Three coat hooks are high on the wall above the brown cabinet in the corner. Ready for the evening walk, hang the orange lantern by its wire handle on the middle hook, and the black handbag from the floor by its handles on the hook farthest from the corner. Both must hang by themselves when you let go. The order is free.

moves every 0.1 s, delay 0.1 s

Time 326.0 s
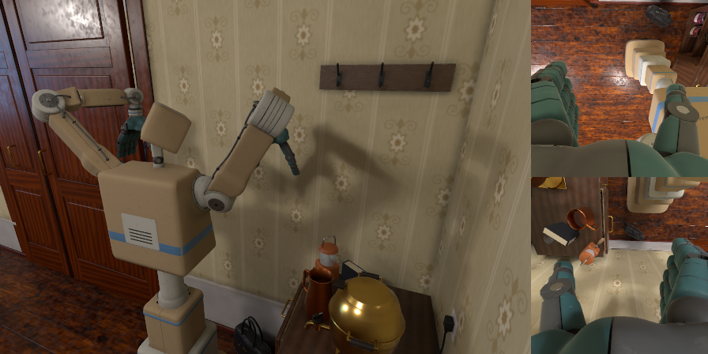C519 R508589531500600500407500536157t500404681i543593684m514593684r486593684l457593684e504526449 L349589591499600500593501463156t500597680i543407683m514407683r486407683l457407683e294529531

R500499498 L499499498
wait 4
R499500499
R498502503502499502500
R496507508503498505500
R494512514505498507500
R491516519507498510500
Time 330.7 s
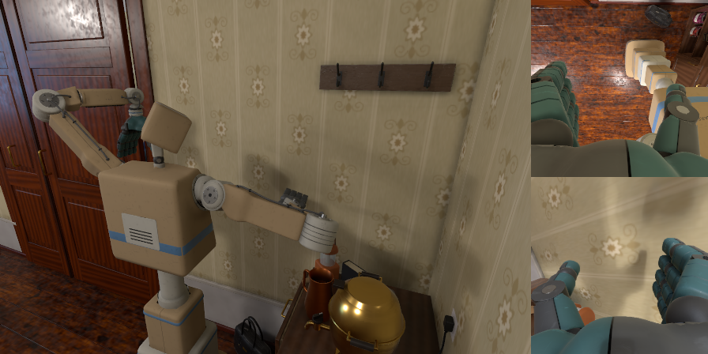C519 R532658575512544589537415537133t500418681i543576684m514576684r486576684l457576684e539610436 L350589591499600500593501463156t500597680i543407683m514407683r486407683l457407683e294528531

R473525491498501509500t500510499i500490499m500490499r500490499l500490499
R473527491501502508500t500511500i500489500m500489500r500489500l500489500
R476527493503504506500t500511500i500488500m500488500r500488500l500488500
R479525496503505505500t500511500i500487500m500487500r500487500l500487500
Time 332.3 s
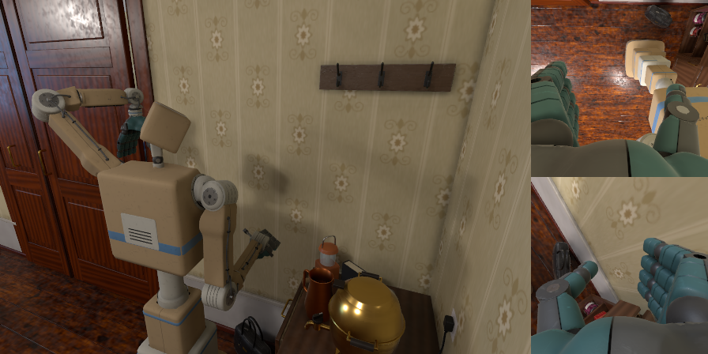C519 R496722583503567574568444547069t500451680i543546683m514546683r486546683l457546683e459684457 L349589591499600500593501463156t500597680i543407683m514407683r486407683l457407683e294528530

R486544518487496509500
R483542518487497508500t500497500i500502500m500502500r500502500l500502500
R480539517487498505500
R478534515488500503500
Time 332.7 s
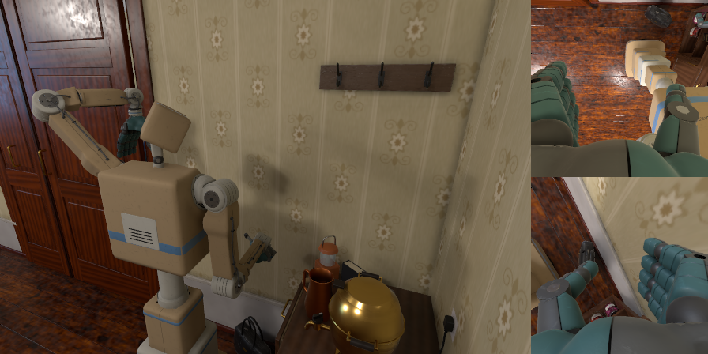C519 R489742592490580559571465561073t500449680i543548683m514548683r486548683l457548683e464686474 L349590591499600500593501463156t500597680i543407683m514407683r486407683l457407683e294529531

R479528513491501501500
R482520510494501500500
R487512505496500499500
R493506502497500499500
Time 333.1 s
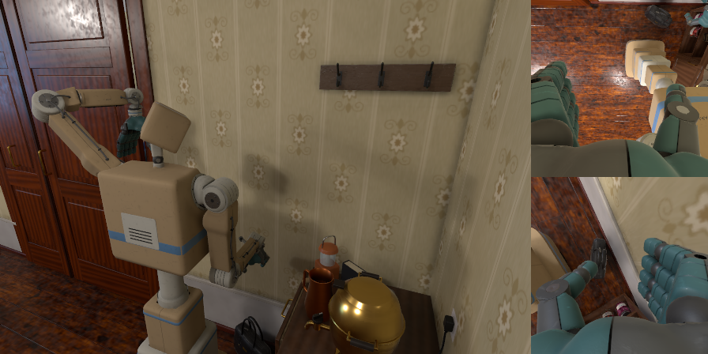C519 R481754598488587549572474564074t500448680i543548683m514548683r486548683l457548683e460686487 L349590591499600500593501463156t500597680i543407683m514407683r486407683l457407683e294529531

R497501501
hold
R500499498
hold
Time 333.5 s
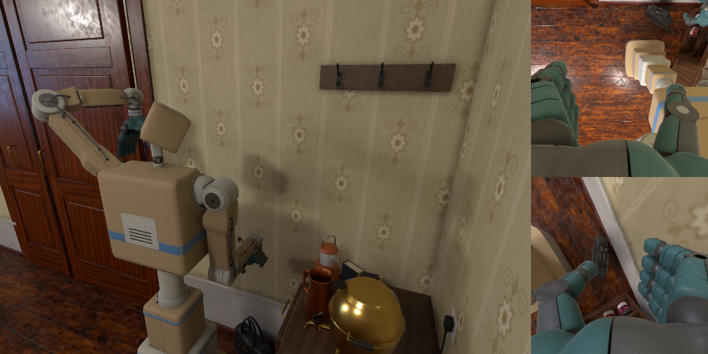C519 R479755598489588547572475565075t500448680i543548683m514548683r486548683l457548683e458686490 L349590591499600500593501463156t500597680i543407683m514407683r486407683l457407683e294528530

hold
hold
R501498499
R502497498
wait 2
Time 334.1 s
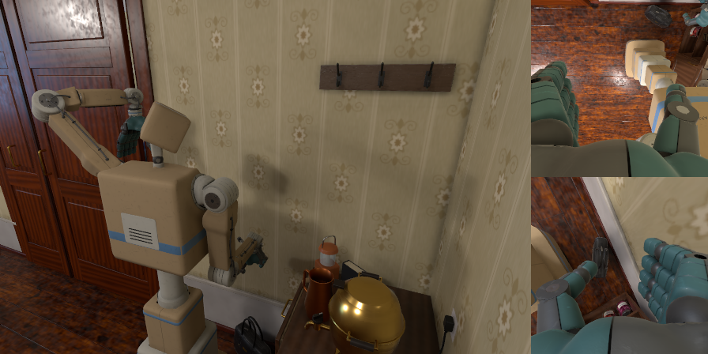C519 R479755598489588547572474565075t500448680i543548683m514548683r486548683l457548683e458686489 L349590591499600500593501463156t500597680i543407683m514407683r486407683l457407683e294528530

hold
hold
R500501499e500503502 L501501498e503501501
R500505499e500507502 L501505498e503505501
R501509499e500510502 L501508498e503509501
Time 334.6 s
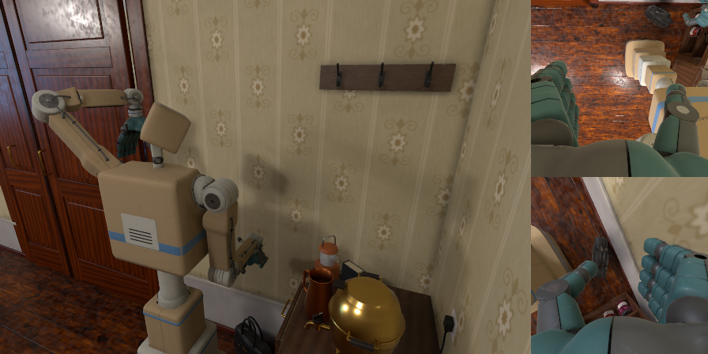C519 R479756598489588547572474565075t500448680i543548683m514548683r486548683l457548683e458686489 L349590591499600500593501463156t500597680i543407683m514407683r486407683l457407683e294529530

R501512499e500514502 L500511498e502512501
R501515499e500517501 L500515498e502516501
R500519499e500520501 L501519498e501519502
R500522499e500520502 L501522498e500521503
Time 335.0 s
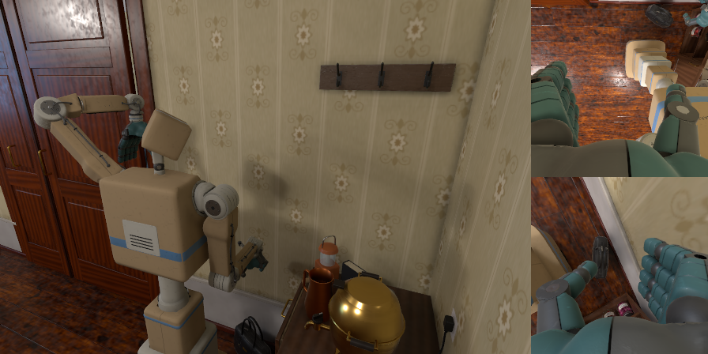C519 R480763598489588547572474565075t500448680i543548683m514548683r486548683l457548683e458692489 L349597591499600500593501463156t500597680i543407683m514407683r486407683l457407683e294535530

R500525499e501520502 L500525498e498523505
R501523499e501520502 L500523498e499522504
R501519499e500520501 L500519498e501520502
R501517499e500520501 L501517498e502518501
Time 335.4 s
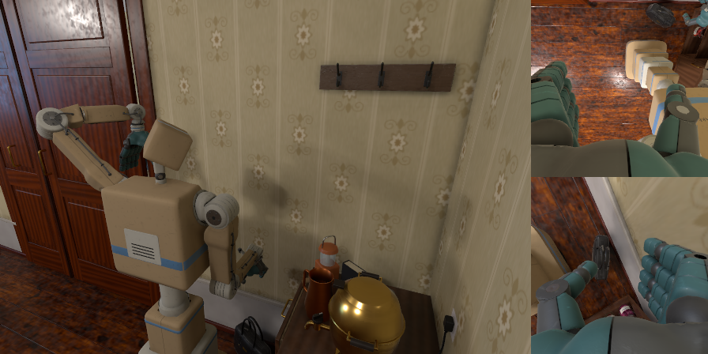C519 R479774598489588547572475565075t500448680i543548683m514548683r486548683l457548683e459701490 L349608591499600499593501463156t500597680i543407683m514407683r486407683l457407683e293545532

R500519498e500520501 L501518498e502519502
R500519499e500520501 L500519498e501520502
R500518499e500521502 L500518498e502520502
R500518499e500521502 L500518498e502520502
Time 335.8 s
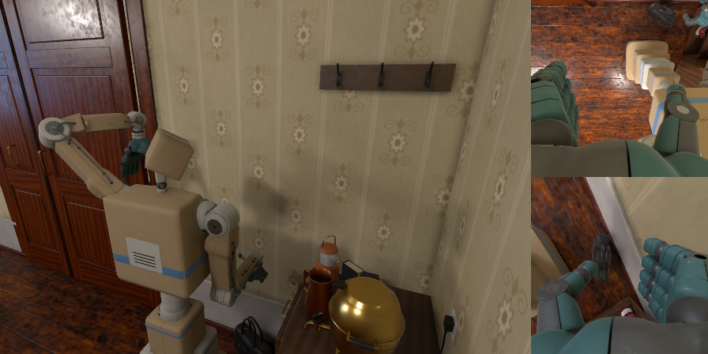C519 R479783598489588547572475565075t500448680i543548683m514548683r486548683l457548683e459710489 L349617591499600500593501463156t500597680i543407683m514407683r486407683l457407683e292555532

R500520499e500521502 L501520498e501521503
R501520499e500521502 L501520498e501521503
R501520499e500521502 L500520498e500521503
R501519499e500521501 L500518498e500521503
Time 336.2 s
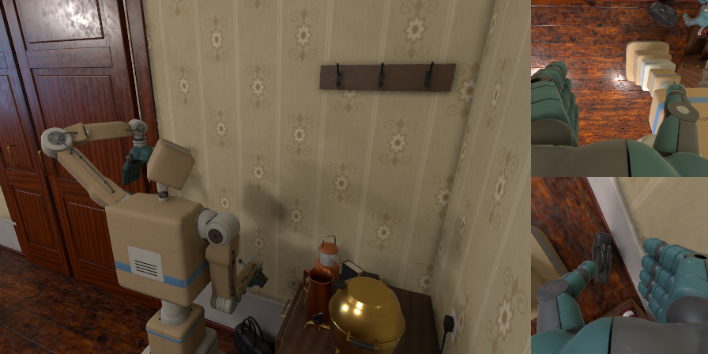C519 R479792598489588547572474565075t500448680i543548683m514548683r486548683l457548683e458720489 L349626591499600500593501463156t500597680i543407683m514407683r486407683l457407683e292564533

R500520499e500521501 L500520498e500521504
R500519499e500521502 L501519498e500521503
R500520499e500521502 L501520498e500522504
R500519499e500521502 L501519498e500522504
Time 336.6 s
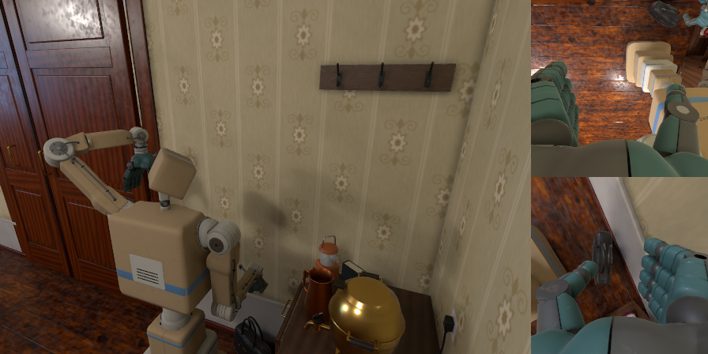C519 R479801598489588547572475565075t500448680i543548683m514548683r486548683l457548683e459729489 L349635591499600500593501463156t500597680i543407683m514407683r486407683l457407683e291575534

R500520499e500521501 L500520498e499523505
R501519499e500521501 L500518498e500522504
R501519499e500521501 L500519498e500523505
R500519499e500521502 L500519498e499523506
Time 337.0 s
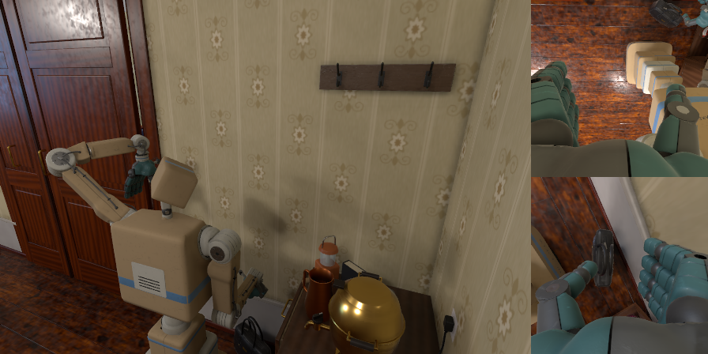C519 R479810598489588547572474565075t500448680i543548683m514548683r486548683l457548683e458738489 L349644591499600500593501464156t500597680i543407683m514407683r486407683l457407683e290586536

R500519499e500521502 L500520498e498524506
R500519500e500521502 L500519498e499524506
R500520499e500521502 L500520498e498524507
R501519499e500521501 L500519498e499524507
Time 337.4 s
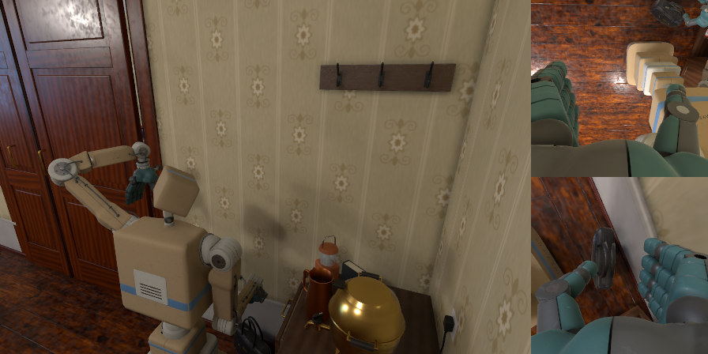C519 R479820598489588547572475565075t500448680i543548683m514548683r486548683l457548683e458748489 L349654591499600500593501463156t500597680i543407683m514407683r486407683l457407683e288597538

R501519499e500521501 L501519498e498525508
R500519499e500521502 L501519498e498525508
R500519500e500521502 L500519498e497527509
R500519500e500521502 L499520498e496529511
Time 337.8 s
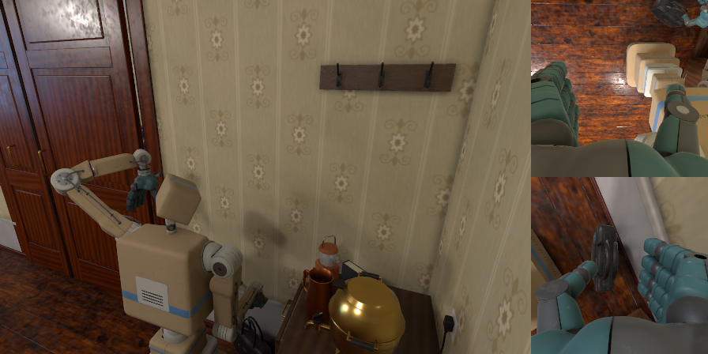C519 R479829598489588547572475565075t500448680i543548683m514548683r486548683l457548683e458757489 L349663591499600500593501464156t500597680i543407683m514407683r486407683l457407683e286609541

R501518499e500521501 L500519498e497528510
R501515500e500521501 L500515498e499524507
R500511500e499519501 L500511497e501519504
R500507500e499513501 L500507497e501514504
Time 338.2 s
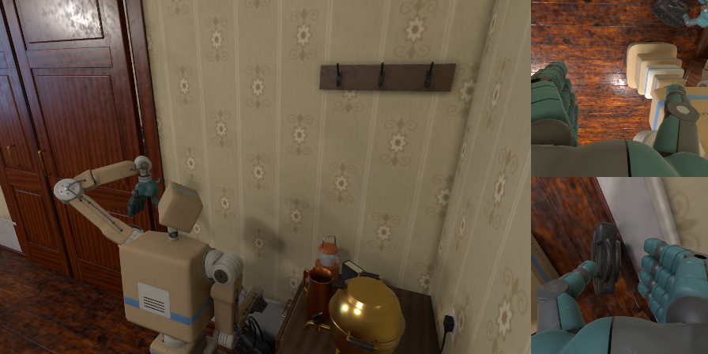C519 R479837598489588547572474565075t500448680i543548683m514548683r486548683l457548683e458766489 L349671591499600500593501463156t500597680i543407683m514407683r486407683l457407683e284622545

R501504500e500506502 L500504498e500508504
R501500500 L500501498
hold
hold
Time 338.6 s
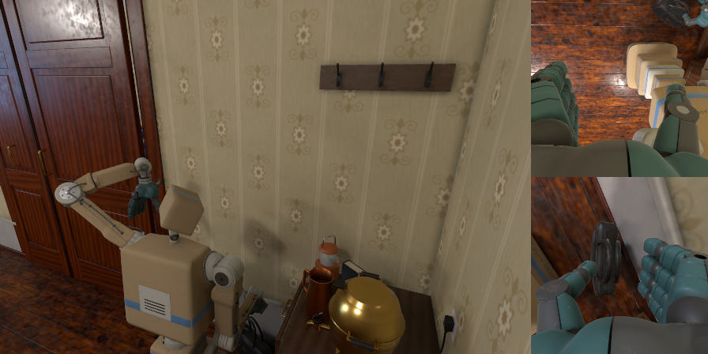C519 R480838598489588547572474565075t500448680i543548683m514548683r486548683l457548683e458770489 L349672591499600500593501464156t500597680i543407683m514407683r486407683l457407683e284626546

hold
R500500499
R500501499t500504500i500496500m500496500r500496500l500496500
R501504498500501499500t500510500i500491500m500491500r500491500l500491500
R502509496500502498500t500512500i500488500m500488500r500488500l500488500
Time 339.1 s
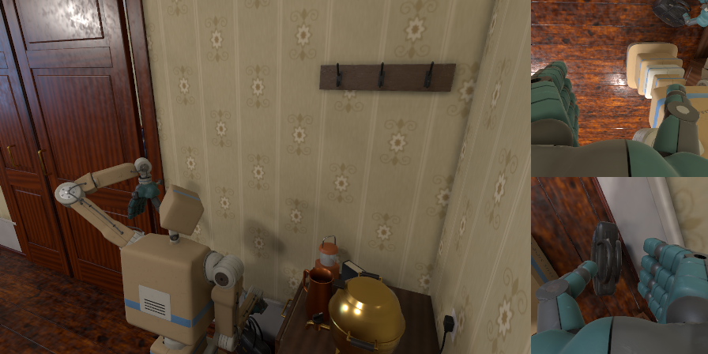C519 R480839598489588547572474565072t500449680i543547683m514547683r486547683l457547683e458770489 L349673591499600500593501463156t500597680i543407683m514407683r486407683l457407683e284626546

R503517494500503498500t500505499i500498500m500498500r500498500l500498500
R504523494501504497500t500501500i500499500m500499500r500499500l500499500
R504526498501504497500t500504500i500497500m500497500r500497500l500497500
R502526503500503498500t500509499
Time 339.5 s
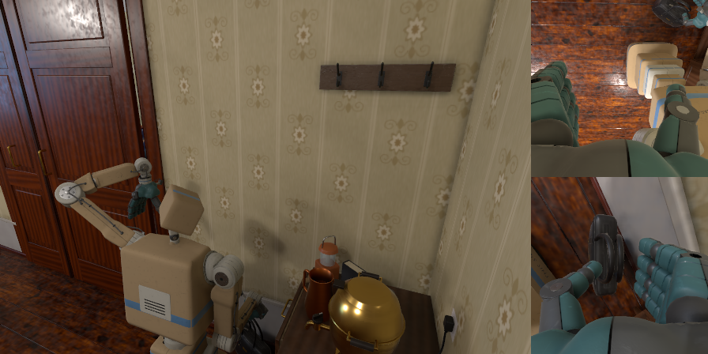C519 R481847596495588548574471561059t500456680i543541683m514541683r486541683l457541683e457770488 L349673591499600500593501463156t500597680i543407683m514407683r486407683l457407683e284626546

R501525508t500501500i500499500m500499500r500499500l500499500
R500523511t500502500i500499500m500499500r500499500l500499500
R499521510t500509498i500495499m500495499r500495499l500495499
R499517509t500501500i500499500m500499500r500499500l500499500
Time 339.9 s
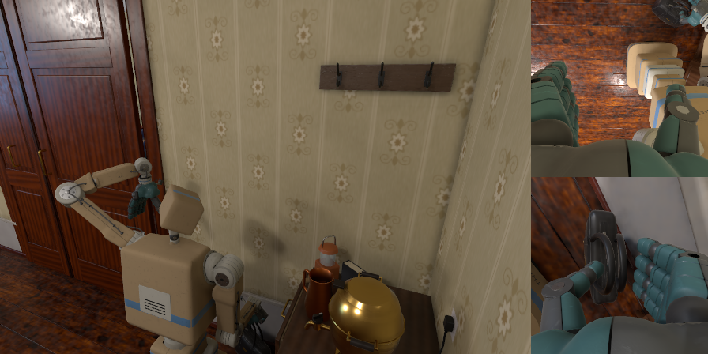C519 R481859600497588547575471560052t500460680i543538683m514538683r486538683l457538683e460770494 L349673591499600500593501464156t500597680i543407683m514407683r486407683l457407683e284626546

R500512506
R500506504t500497501
hold
hold
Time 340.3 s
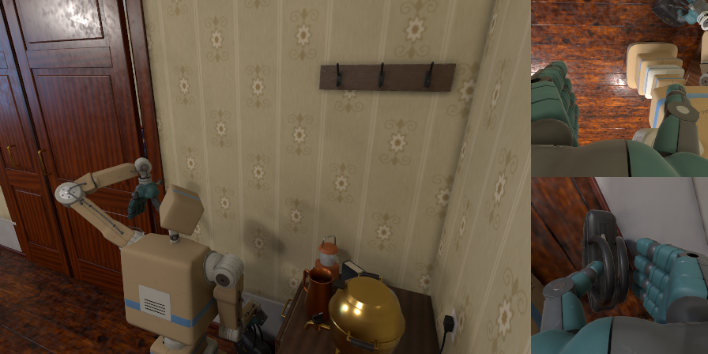C519 R481864603497588547575471559049t500462680i543536683m514536683r486536683l457536683e463769500 L349673591499600500593501464156t500597680i543407683m514407683r486407683l457407683e284626546

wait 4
R500499500
hold
hold
hold
Rt500504500i500496500m500496500r500496500l500496500
Rt500505500i500495500m500495500r500495500l500495500
hold
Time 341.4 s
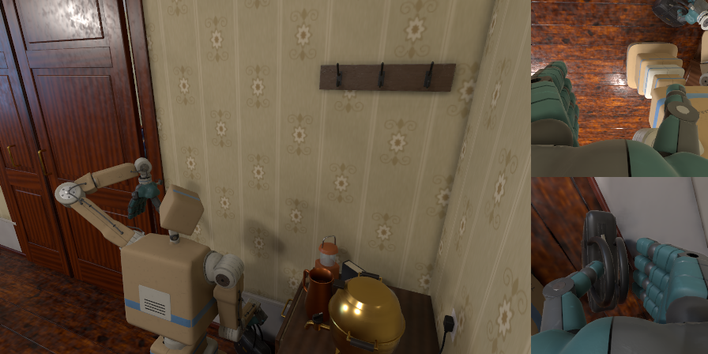C519 R481864603497588547575471559049t500462680i543536683m514536683r486536683l457536683e463769500 L349673591499600500593501463156t500597680i543407683m514407683r486407683l457407683e284626546

Rt500505500i500495500m500495500r500495500l500495500
Rt500505500i500495500m500495500r500495500l500495500
Rt500505500
Rt500505500i500496500m500496500r500496500l500496500
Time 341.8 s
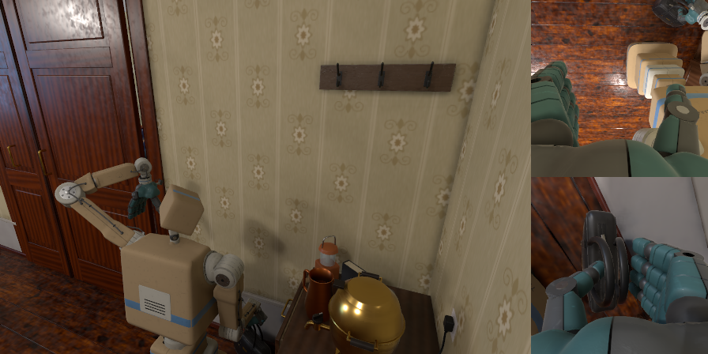C519 R481864603497588547575471559037t500467680i543530683m514530683r486530683l457530683e463769500 L349673591499600500593501464156t500597680i543407683m514407683r486407683l457407683e284626546

Rt500505500i500496500m500496500r500496500l500496500
Rt500505500i500496500m500496500r500496500l500496500
Rt500504500i500496500m500496500r500496500l500496500
Rt500504500i500496500m500496500r500496500l500496500
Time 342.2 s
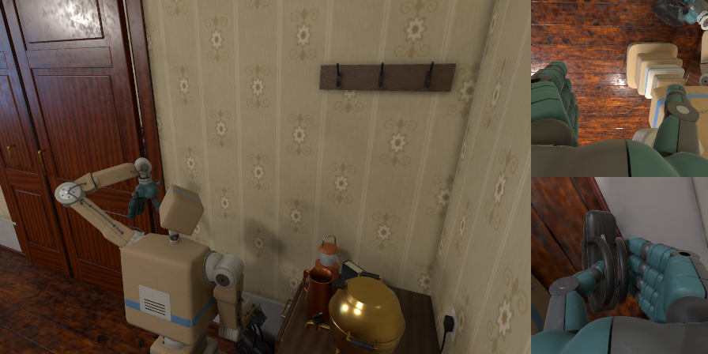C519 R481864603497588547575471559027t500472680i543525683m514525683r486525683l457525683e463769500 L349673591499600500593501464156t500597680i543407683m514407683r486407683l457407683e284626546

Rt500504500i500496500m500496500r500496500l500496500
Rt500504500i500496500m500496500r500496500l500496500
Rt500504500i500496500m500496500r500496500l500496500
Rt500504500i500496500m500496500r500496500l500496500
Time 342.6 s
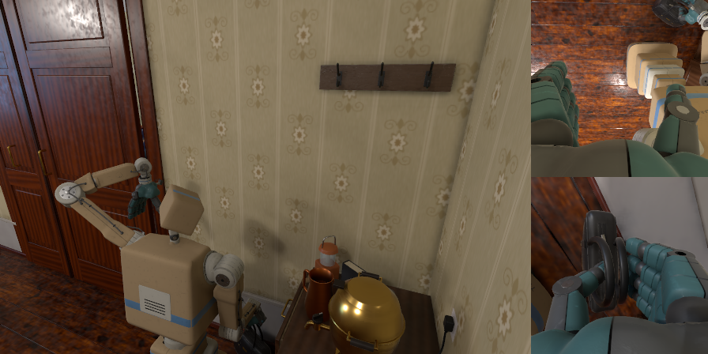C519 R481864603497588547575471559018t500476680i543520683m514520683r486520683l457520683e463769500 L349673591499600500593501463156t500597680i543407683m514407683r486407683l457407683e284626546

Rt500504500i500496500m500496500r500496500l500496500
Rt500504500i500501500m500496500r500496500l500496500
Rt500504500m500496500r500496500l500496500
Rt500504500m500496500r500496500l500496500
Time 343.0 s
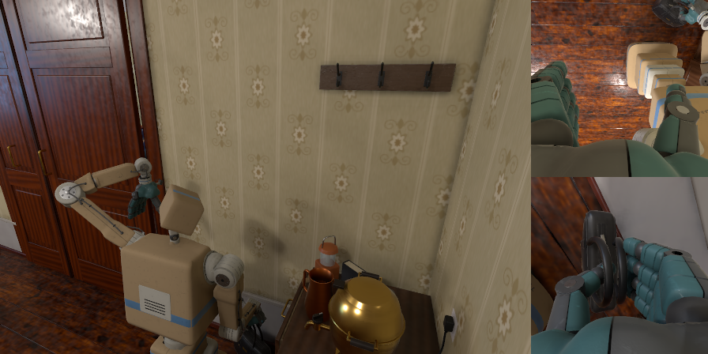C519 R481864603497588547575471559009t500481680i543516683m514516683r486516683l457516683e463769500 L349673591499600500593501463156t500597680i543407683m514407683r486407683l457407683e284626546

Rt500504500m500495500r500495500l500495500
Rt500504500
Rt500504500m500495500r500495500l500495500
Rt500501500m500495500r500495500l500495500
Rt500499500
Rm500494500r500494500l500494500
hold
Rt500502499i500499499m500499499r500499499l500499499
Rt500512495i500495498m500495498r500495498l500495498
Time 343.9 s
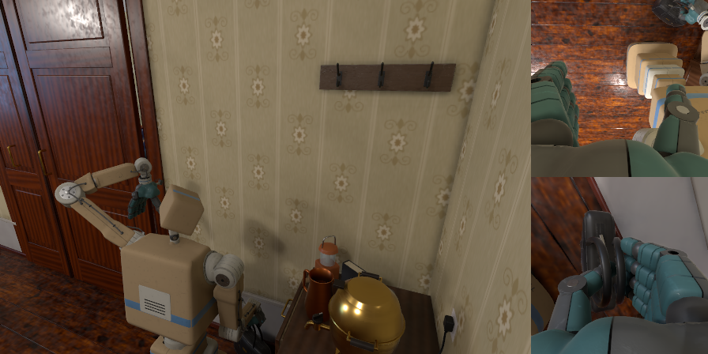C519 R481864603497588548575471559003t500483680i543512684m514512684r486512684l457512684e463769500 L349673591499600500593501463156t500597680i543407683m514407683r486407683l457407683e284626546

Rt500522490i500492496m500491496r500491496l500491496
Rt500525487i500489495m500489495r500489495l500489495
hold
Rt500518491i500490496l500490496
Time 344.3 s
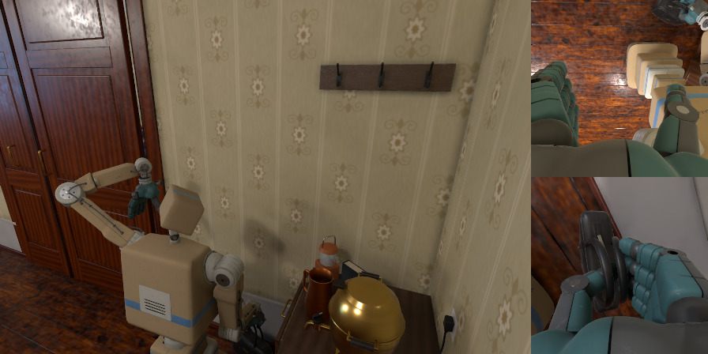C519 R481865603497588548575470559000t500492677i543509682m514509682r486509682l457509682e462769500 L349673591499600500593501464156t500597680i543407683m514407683r486407683l457407683e284626546

Rt500515492i500490496
Rt500515493
hold
hold
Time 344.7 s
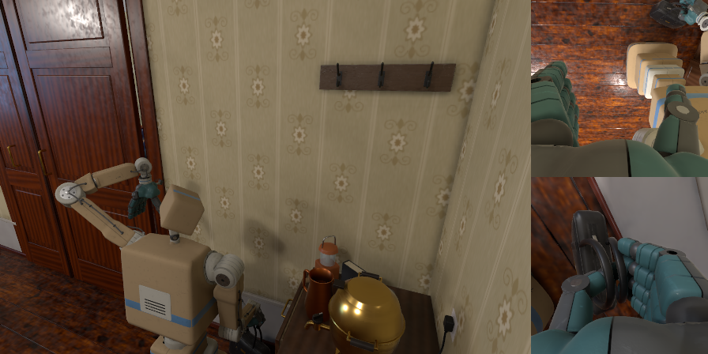C519 R481865603497588548575470559000t500493676i543508682m514508682r486508682l457508682e462769500 L349673591499600500593501464156t500597680i543407683m514407683r486407683l457407683e284627546

R500492501m500492497r500492497 L500497498
R500489500l500491496e502494503 L499493498e503491498
R500486499e502489503 L499489497e502486497
R500483500i500491496e503486504 L500487497e503481495
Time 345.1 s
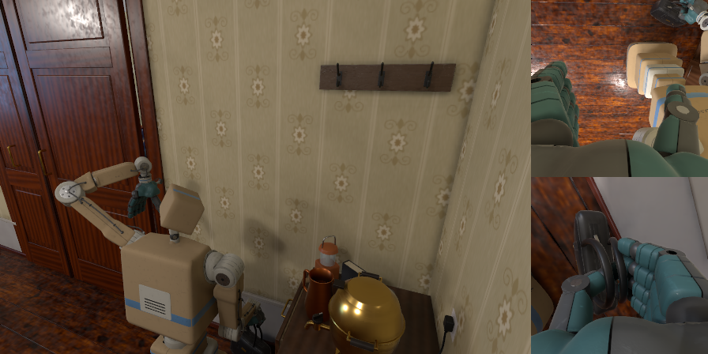C519 R481863603498588548575469559000t500493677i543508682m514508682r486508682l457508682e462768500 L349671591499600500593501463156t500597680i543407683m514407683r486407683l457407683e284625545

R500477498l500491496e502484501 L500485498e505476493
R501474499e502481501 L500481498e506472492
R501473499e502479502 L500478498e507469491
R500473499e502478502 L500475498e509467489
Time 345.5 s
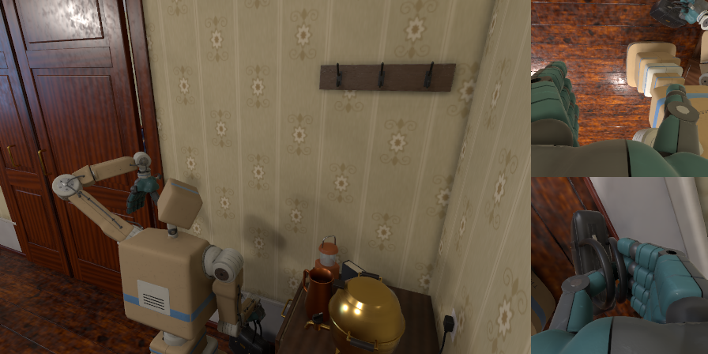C519 R481855603498587548575469559000t500493677i543508682m514508682r486508682l457507682e462761499 L349664591499600500593501463156t500597680i543407683m514407683r486407683l457407683e285616542

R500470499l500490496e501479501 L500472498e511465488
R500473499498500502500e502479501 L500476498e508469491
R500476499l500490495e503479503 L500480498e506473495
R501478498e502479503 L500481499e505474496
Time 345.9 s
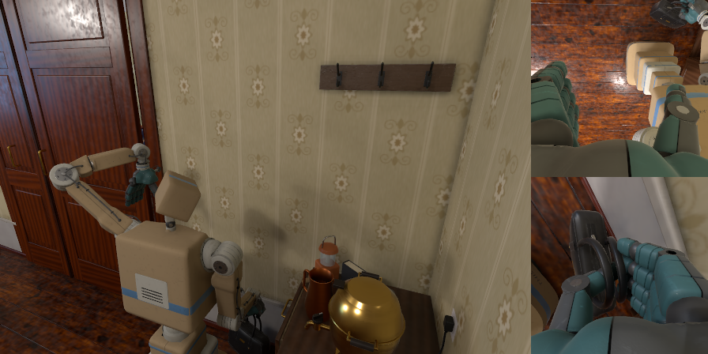C519 R481844604497588548575470559000t500493677i543507682m514507682r486507682l457507682e462752499 L349653591499600500593501463156t500597680i543407683m514407683r486407683l457407683e288602537

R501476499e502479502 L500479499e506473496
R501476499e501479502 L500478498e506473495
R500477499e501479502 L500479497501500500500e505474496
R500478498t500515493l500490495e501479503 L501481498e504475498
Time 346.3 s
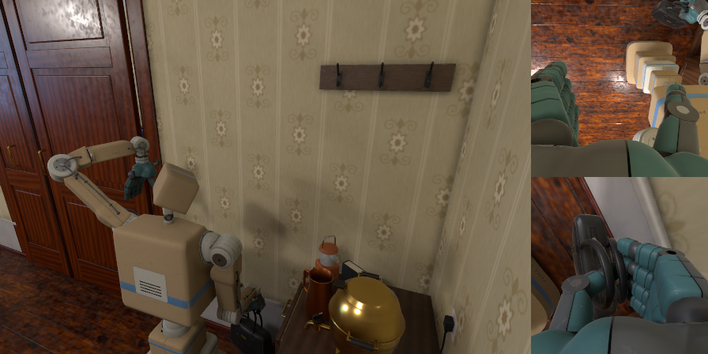C519 R481836604497588548575470559000t500493677i543507682m514507682r486507682l457507682e462743499 L349644591499600500593501463156t500597680i543407683m514407683r486407683l457407683e290592535

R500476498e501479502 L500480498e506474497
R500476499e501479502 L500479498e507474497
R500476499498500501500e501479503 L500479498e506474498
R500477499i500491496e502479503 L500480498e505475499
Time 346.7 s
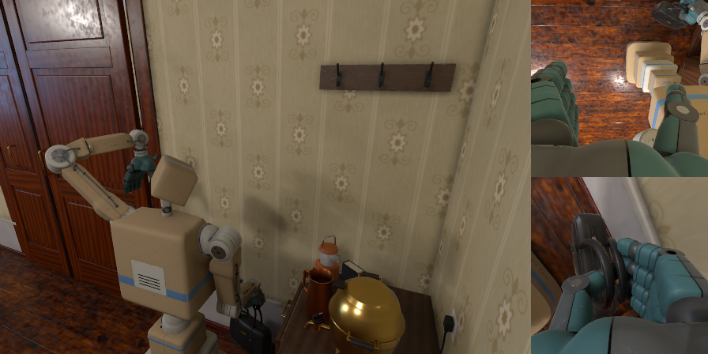C519 R481827603497588548575470559000t500492677i543507682m514507682r486507682l457507682e462735499 L349636591499600500593501463156t500597680i543407683m514407683r486407683l457407683e291582533

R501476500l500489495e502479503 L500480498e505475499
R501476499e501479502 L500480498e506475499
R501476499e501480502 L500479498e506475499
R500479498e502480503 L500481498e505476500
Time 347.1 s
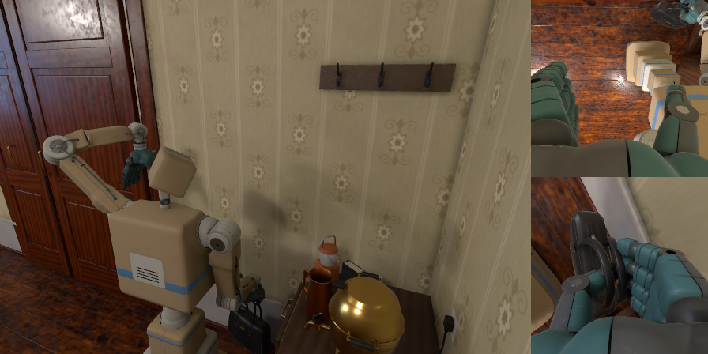C519 R481819603497588548575470559000t500492677i543507682m514507682r486507682l457507682e462726499 L349628591499600500593501463156t500597680i543407683m514407683r486407683l457407683e292572532

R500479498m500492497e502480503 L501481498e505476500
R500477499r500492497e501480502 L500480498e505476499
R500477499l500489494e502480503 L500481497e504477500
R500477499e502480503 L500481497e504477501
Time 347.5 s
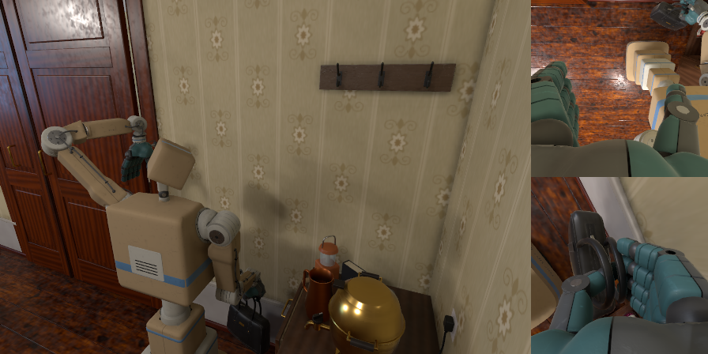C519 R481811603497588548575470559000t500492677i543507682m514507682r486507682l457507682e462718499 L349620591499600500593501463156t500597680i543407683m514407683r486407683l457407683e293563531

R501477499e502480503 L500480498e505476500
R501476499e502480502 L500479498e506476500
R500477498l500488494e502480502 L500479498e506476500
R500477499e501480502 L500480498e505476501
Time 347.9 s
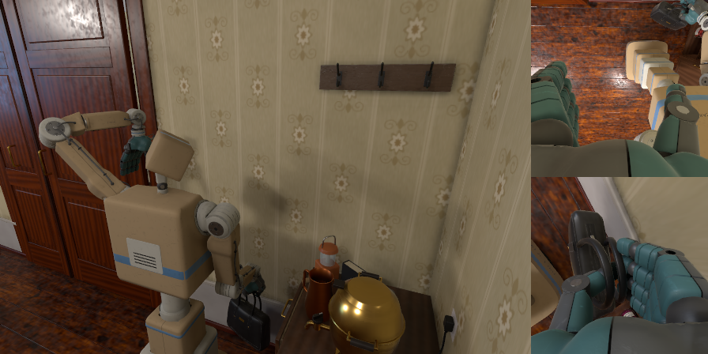C519 R481803603497588548575470559000t500492677i543507682m514507682r486507682l457507682e462709499 L349612591499600500593501463156t500597680i543407683m514407683r486407683l457407683e294554530

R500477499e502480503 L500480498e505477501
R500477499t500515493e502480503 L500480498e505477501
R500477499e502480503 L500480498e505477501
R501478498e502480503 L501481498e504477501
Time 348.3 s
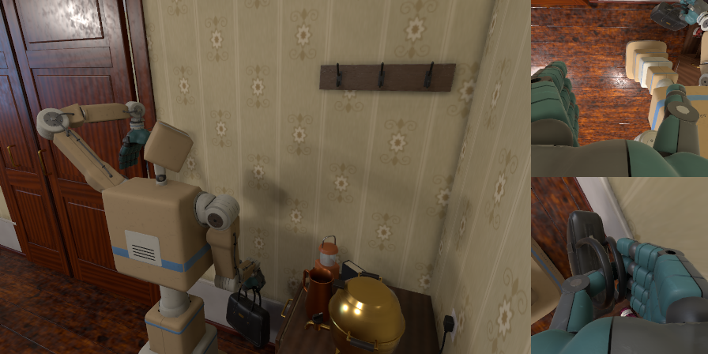C519 R481795603497588548575470559000t500492677i543506682m514507682r486507682l457506682e462701499 L349603591499600500593501463156t500597680i543407683m514407683r486407683l457407683e294545530

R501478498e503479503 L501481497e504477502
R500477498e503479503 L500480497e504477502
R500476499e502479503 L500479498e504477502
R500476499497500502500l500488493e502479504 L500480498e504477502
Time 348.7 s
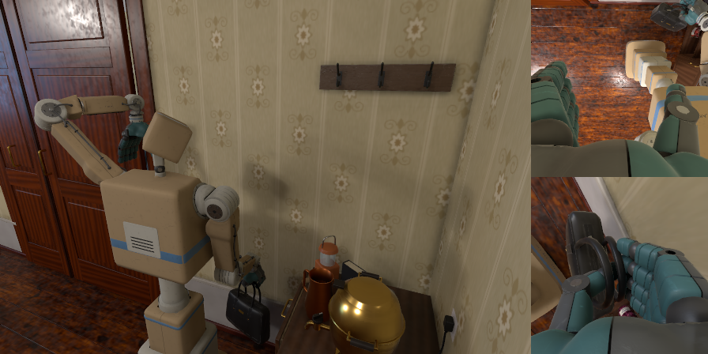C519 R481787603497588548575470559000t500492677i543506682m514506682r486506682l457506682e462693499 L349595591499600500593501463156t500597680i543407683m514407683r486407683l457407683e294537529

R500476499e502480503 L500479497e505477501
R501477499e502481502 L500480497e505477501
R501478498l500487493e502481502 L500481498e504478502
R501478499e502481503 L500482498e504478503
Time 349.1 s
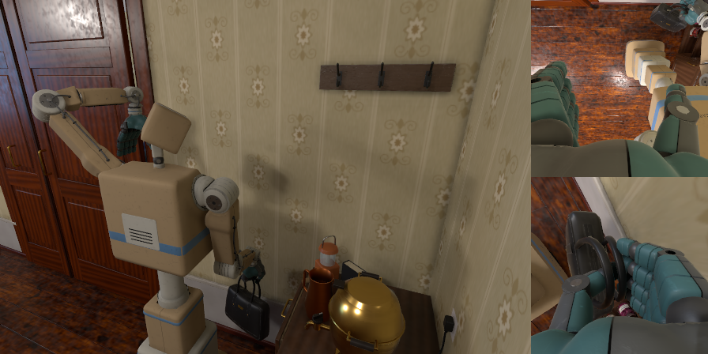C519 R481778603497588547575471559000t500492677i543506682m514506682r486506682l457506682e462685499 L349587591499600500593501463156t500597680i543407683m514407683r486407683l457407683e295528529

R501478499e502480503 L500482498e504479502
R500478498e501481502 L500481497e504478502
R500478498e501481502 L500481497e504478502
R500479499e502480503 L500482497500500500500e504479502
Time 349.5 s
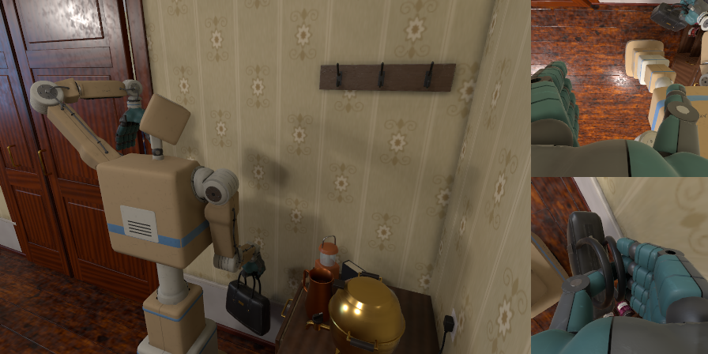C519 R481771603497588547575471559000t500492677i543506682m514506682r486506682l457506682e462677499 L349579591499600500593501463156t500597680i543407683m514407683r486407683l457407683e295521529

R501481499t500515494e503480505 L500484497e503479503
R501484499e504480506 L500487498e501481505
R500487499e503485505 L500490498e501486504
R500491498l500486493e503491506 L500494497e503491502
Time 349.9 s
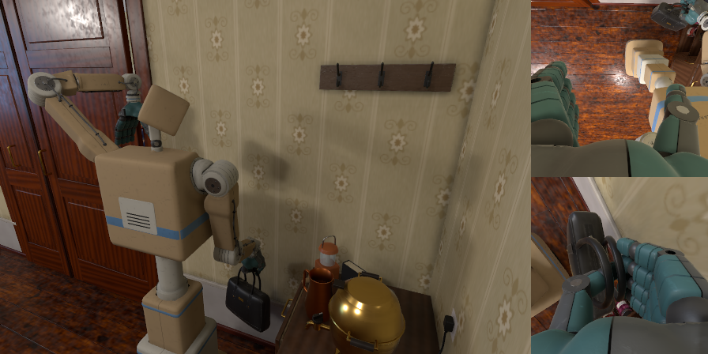C519 R481765603497588547575471559000t500492678i543506682m514506682r486506682l457506682e463669500 L349573591499600500593501463156t500597680i543407683m514407683r486407683l457407683e294513530

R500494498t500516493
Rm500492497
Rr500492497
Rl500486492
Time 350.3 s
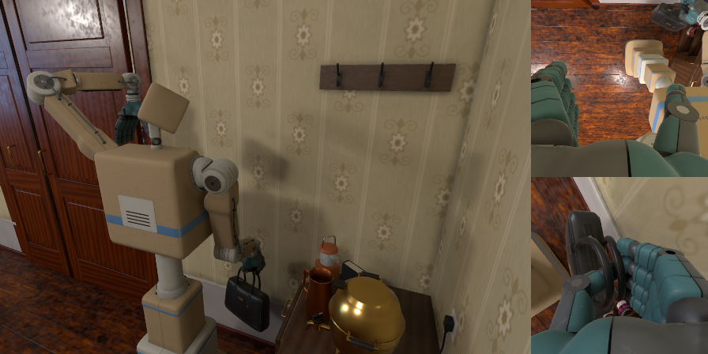C519 R481764603497588547575471559000t500492678i543506682m514506682r486506682l457506682e463667501 L349573591499600500593501463156t500597680i543407683m514407683r486407683l457407683e293512530

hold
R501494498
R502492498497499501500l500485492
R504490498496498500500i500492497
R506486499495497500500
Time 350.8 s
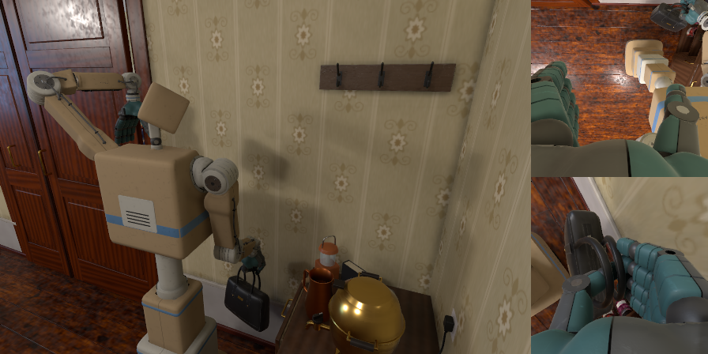C519 R481764603497588547575471560000t500492678i543506682m514506682r486506682l457506682e463667500 L349573591499600500593501463156t500597680i543407683m514407683r486407683l457407683e293512530

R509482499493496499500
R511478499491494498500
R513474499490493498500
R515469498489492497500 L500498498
